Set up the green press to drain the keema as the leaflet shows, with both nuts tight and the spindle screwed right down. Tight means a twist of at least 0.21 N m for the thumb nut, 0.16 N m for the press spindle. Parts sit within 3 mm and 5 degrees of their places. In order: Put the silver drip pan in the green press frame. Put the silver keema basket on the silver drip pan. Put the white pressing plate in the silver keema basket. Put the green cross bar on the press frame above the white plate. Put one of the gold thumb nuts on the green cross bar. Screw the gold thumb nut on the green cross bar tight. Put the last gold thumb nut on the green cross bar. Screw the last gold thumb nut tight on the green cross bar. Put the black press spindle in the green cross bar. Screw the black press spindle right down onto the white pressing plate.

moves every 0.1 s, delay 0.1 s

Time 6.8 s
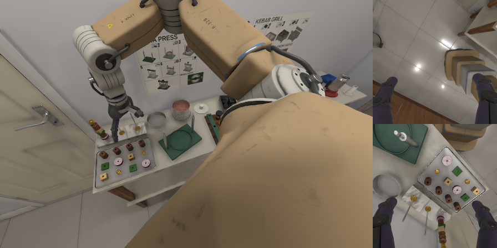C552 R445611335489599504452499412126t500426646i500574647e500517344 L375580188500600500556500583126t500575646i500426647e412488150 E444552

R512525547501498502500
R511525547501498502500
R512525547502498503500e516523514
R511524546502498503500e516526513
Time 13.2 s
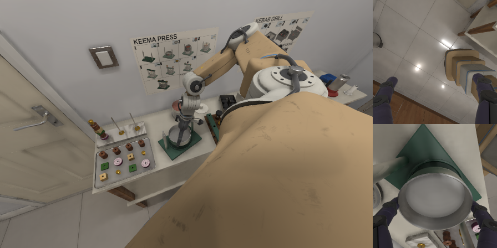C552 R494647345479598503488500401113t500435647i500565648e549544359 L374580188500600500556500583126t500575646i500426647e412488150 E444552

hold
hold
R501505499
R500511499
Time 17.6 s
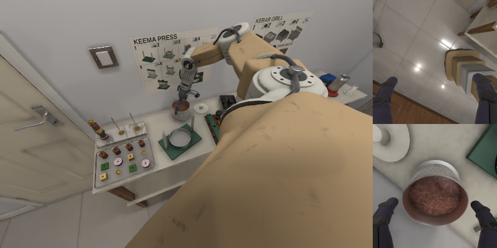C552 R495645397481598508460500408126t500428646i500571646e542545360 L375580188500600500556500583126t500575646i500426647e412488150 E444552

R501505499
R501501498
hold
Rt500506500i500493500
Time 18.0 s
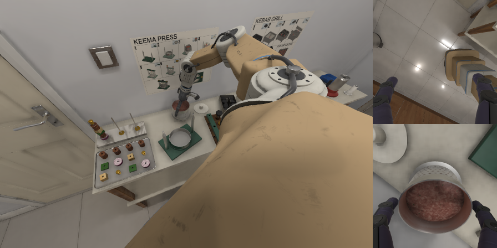C552 R495647397481598508460500409126t500428646i500571646e541546359 L375580188500600500556500583126t500575646i500426647e412488150 E444552

Rt500513500i500487500
Ri500488500
Rt500509500i500495500
Rt500500502i500492502
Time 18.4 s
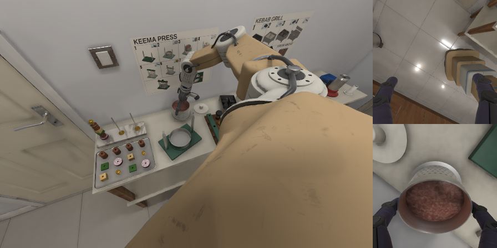C552 R495647397481598508460500409107t500438646i500562646e541546359 L375580188500600500556500583126t500575646i500426647e412488150 E444552

Rt500511503i500474502
Rt500523503i500457499
Rt500529502i500454497
Rt500530500i500452494
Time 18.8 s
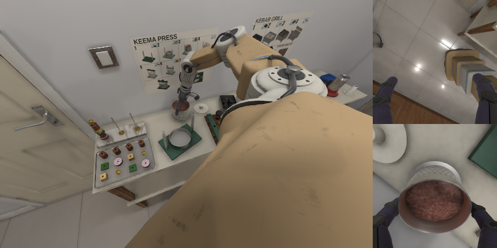C552 R495647397481598508460500408104t500438647i500559647e541546360 L375580188500600500556500583126t500575646i500426647e412488150 E444552

Rt500530500
hold
hold
R501488499
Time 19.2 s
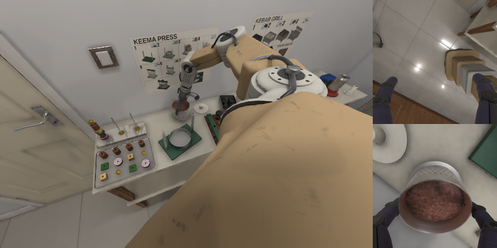C552 R495647397481598508460500408103t500439647i500560647e541546359 L375580188500600500556500583126t500575646i500426647e412488150 E444552

R500476499
R499459498
R498446493500499500500
R492445481500496500500
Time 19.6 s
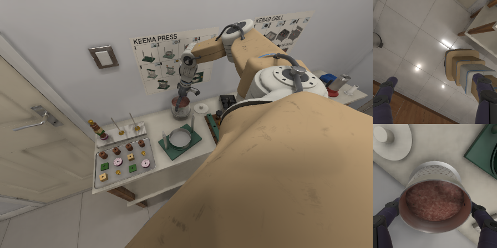C552 R495634396481598508460500408103t500439647i500560647e547539359 L375580188500600500556500583126t500575646i500426647e412488149 E444552

R484455468500492500500e505479499
R479473456500489499500
R476486449499487499500
R481495445499487500500
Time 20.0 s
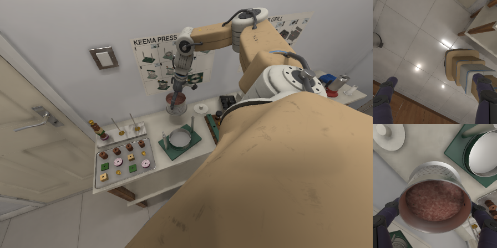C552 R486623380481598506473501404103t500439647i500560647e548534359 L375581188500600500556500583126t500575646i500426647e411489150 E444552

R488497444499488500500
R502497444499491500500
R515498445499494501500
R526504450
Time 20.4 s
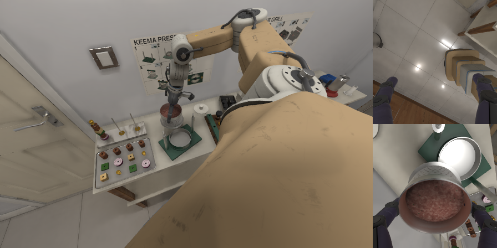C552 R486623357480598504486501401103t500439647i500560647e550535359 L375581188500600500556500583126t500575646i500426647e412489150 E444552

R528511459499499500500e514505497
R520516474
R509517488
R503511496
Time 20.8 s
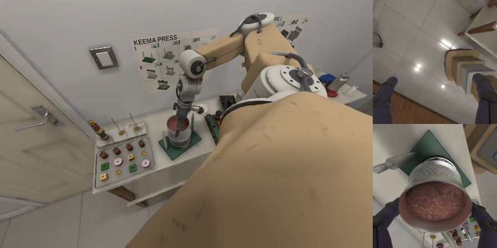C552 R493630346480598503487500401103t500439647i500560647e554538359 L374580188500600500556500583126t500575646i500426647e411489150 E444552

hold
hold
hold
hold
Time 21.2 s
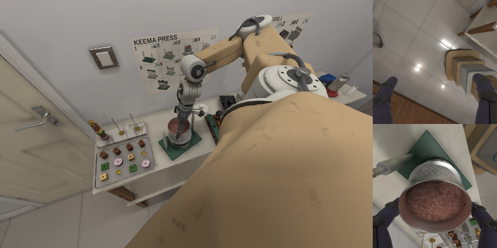C552 R494631345480598503487500401103t500439647i500560647e554539358 L375580188500600500556500583126t500575646i500426647e411489150 E444552

R501503498
R501509497
R501510497
R501507498
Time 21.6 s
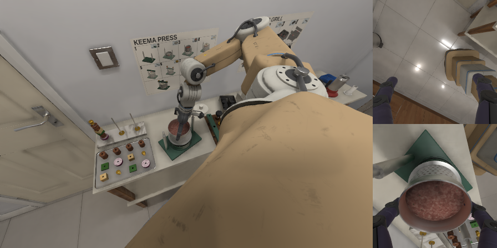C552 R494635345480598502487500401103t500439647i500560647e553540359 L375580188500600500556500583126t500575646i500426647e411489150 E444552

R501506499
R501505499
R501502499
hold
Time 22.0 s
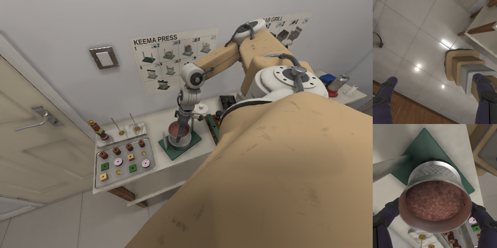C552 R494638345480598502487500401103t500439647i500560647e552542359 L375580188500600500556500583126t500575646i500426647e411489150 E444552

hold
R501499499t500515502i500475501
Rt500501500i500500501
Rt500498500i500502500
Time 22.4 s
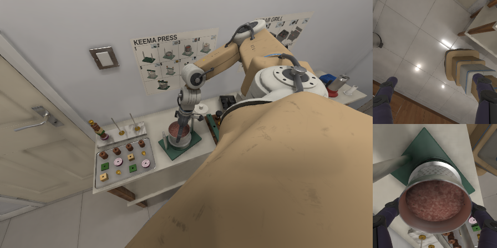C552 R494639345480598502487500401105t500439647i500561647e552542359 L375580188500600500556500583126t500575646i500426647e411489150 E444552

Rt500496500i500503500
Rt500493500i500507500
Rt500493500i500507500
Ri500504500
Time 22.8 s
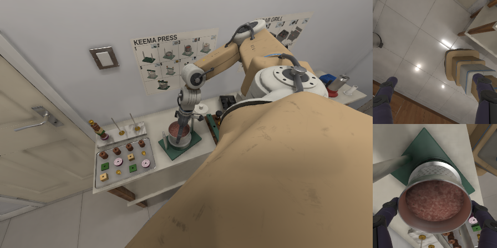C552 R494638345480598503487500401120t500431646i500568647e552542359 L374581188500600500556500583126t500575646i500426647e411489150 E444552

Rt500499500
R500494499
R500486499
R500476500t500504500i500496501
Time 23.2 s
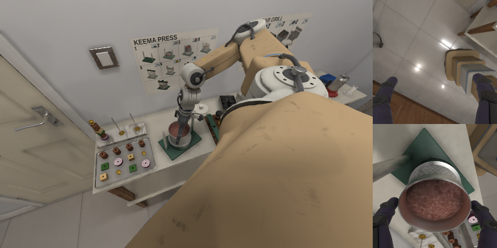C552 R494636345480598503487500401122t500430646i500569647e553541359 L374581188500600500556500583126t500575646i500426647e411489150 E444552

R498469503t500513502i500483503
R492472509t500504500i500496500
R485483518t500506501i500491502
R480492526t500498499i500502498e483491502
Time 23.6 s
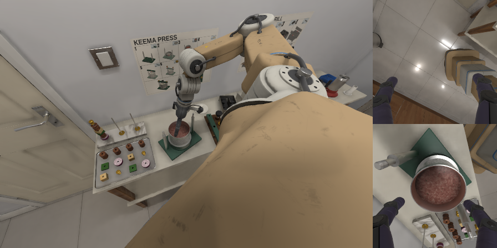C552 R490626349480598503487500401105t500438647i500560648e553537359 L374581189500600500556500583126t500575646i500426647e411489151 E444552

R479496530t500500499
R483497530t500501499i500502498
R492498529500501500500t500503500i500498500
R501499529501502500500t500511501i500484501
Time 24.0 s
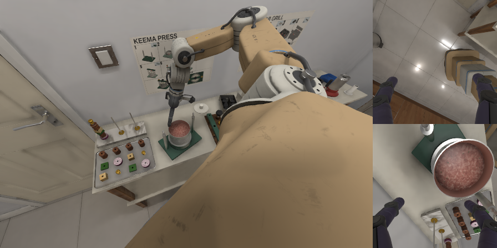C552 R484624362480598502487499401103t500439647i500560647e547534359 L375579188500600500556500583126t500575646i500426647e412488150 E444552

R508498529501503501500t500504499i500496499
R515498528501504501500t500502499i500498499
R522499528501505500500t500499499i500502499
R527499527500505500500t500501500i500497500
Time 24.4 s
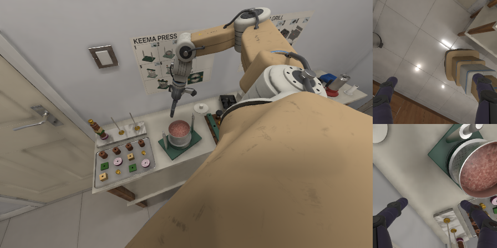C552 R489624374480598503482500402092t500444646i500553647e552535359 L375579188500600500556500583126t500575646i500426647e412488150 E444552

R529498527500505500500t500504500i500497500
R530498527501505500500t500506500i500495500
R530499527501505499500
R531499527501505499500i500495500
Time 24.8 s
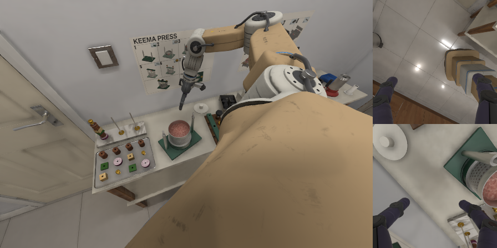C552 R502624386480598505475499403082t500450646i500549647e559536357 L375579188500600500556500583126t500575646i500426647e412488150 E444552

R530499526501505500500t500502500i500496500
R531498527501505500500t500507500i500495500e507499498
R531498527500505500500t500503500i500495500e502498499
R530498527500505500500t500508500i500495500e498499500
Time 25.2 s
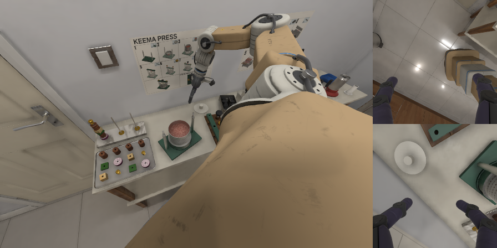C552 R514625398480598506468499405072t500455646i500544647e563537356 L374580188500600500556500583126t500575646i500426647e411488150 E444552

R529499526501505500500t500501500i500495500e497502500
R527502524501505500500t500504500i500495500e495501503
R523508520501504499500t500504500i500495500
R517516514501503499500i500495500
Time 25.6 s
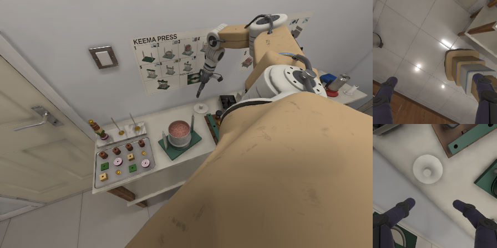C552 R526627409481598507462499408062t500459646i500538647e560538357 L374580188500600500556500583126t500575646i500426647e411488150 E444552

R511524508501502500500t500505500i500495500
R507531504t500505500i500495500
R503536500t500505500i500495500
R500534498t500505500i500495500
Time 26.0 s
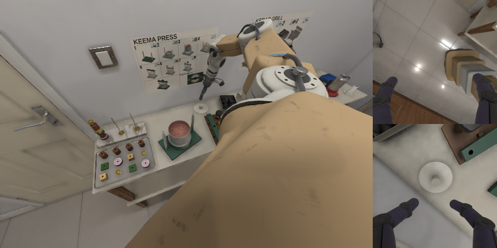C552 R529640411481598508460499408050t500465646i500532647e555544358 L374580188500600500556500583126t500575646i500426647e411488150 E444552

R499527498t500503500i500498500
R500517498t500509498i500487497
R501506498t500501500i500498500
Rt500501500i500501500
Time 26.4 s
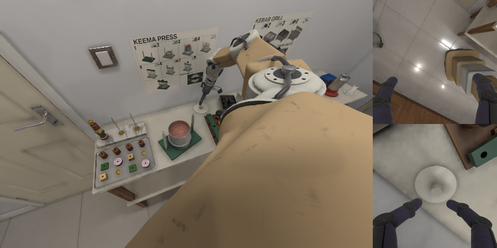C552 R529648411481598508460500408035t500472645i500524645e553548358 L374580188500600500556500583126t500575646i500426647e411488150 E444552

R500498498t500498501
hold
R500501498
R500506497
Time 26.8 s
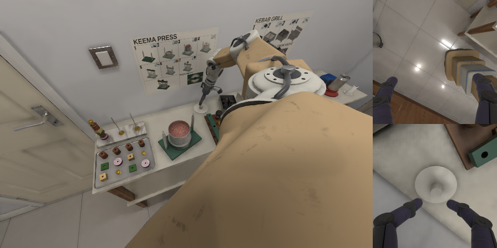C552 R529649411481598508460500408041t500470646i500529646e553549358 L374580188500600500556500583126t500575646i500426647e411488150 E444552

R501512497
R501517497
R501518498
R500515498
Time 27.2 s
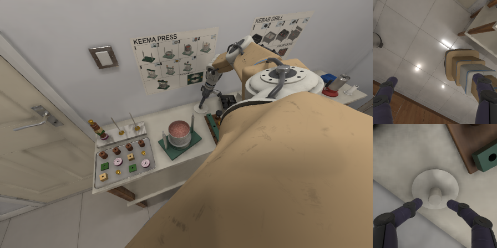C552 R529656411481598508460500408041t500470646i500529646e550554357 L374580188500600500556500583126t500575646i500426647e411488150 E444552

R500509498
R500503498
hold
hold
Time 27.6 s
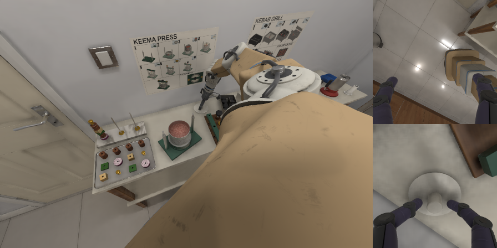C552 R529659411481598508460500408041t500470646i500529646e548556357 L374580188500600500556500583126t500575646i500426647e411488150 E444552

Rt500512500i500489500
hold
Rt500512500i500488500
Rt500503499i500495499
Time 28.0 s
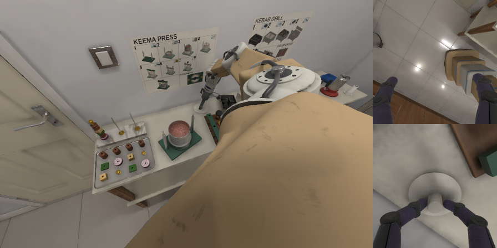C552 R529659411481598508460500408022t500481647i500520647e548556357 L374580188500600500556500583126t500575646i500426647e411488150 E444552

Rt500510495i500485494
Rt500518491i500474487
Rt500521490i500470485
Rt500521491
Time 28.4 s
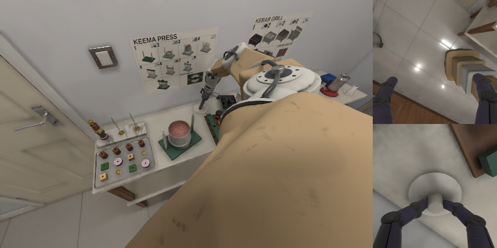C552 R529659411481598508460500408019t500482645i500518646e548556357 L374580188500600500556500583126t500575646i500426647e411488150 E444552

hold
hold
hold
R501489499
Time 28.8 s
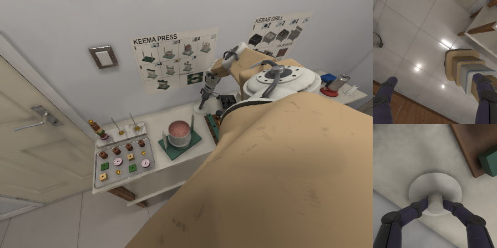C552 R529659411481598508460500408019t500483645i500518646e548556357 L374580188500600500556500583126t500575646i500426647e411488150 E444552

R500478499
R500463498
R497451495
R489449488500499500500
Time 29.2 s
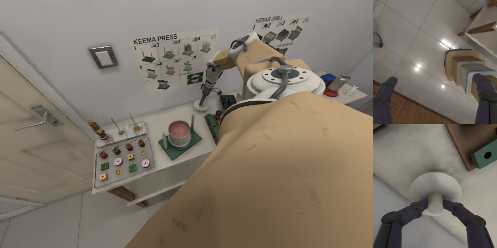C552 R528645410481598509460500408019t500483645i500518646e556546357 L374580188500600500556500583126t500575646i500426647e411488150 E444552

R479454481499497499500
R468467474499495499500
R460480469499493500500
R457486466499493500500
